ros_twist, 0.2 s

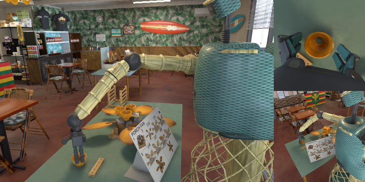R 873 154 812, 0 1 -100, 41 -91 -1, 102. Base. Camera 462 1130 1491, 6 -96 -27, -100 -6 -2

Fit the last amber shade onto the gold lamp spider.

twist: {linear: {x: -0.001, y: -0.001, z: -0.008}, angular: {x: 0.00, y: 0.00, z: 0.00}}
gripper: {position: 0.102}
cmd_vel: {linear: {x: 0.000, y: 0.000}, angular: {z: 0.00}}
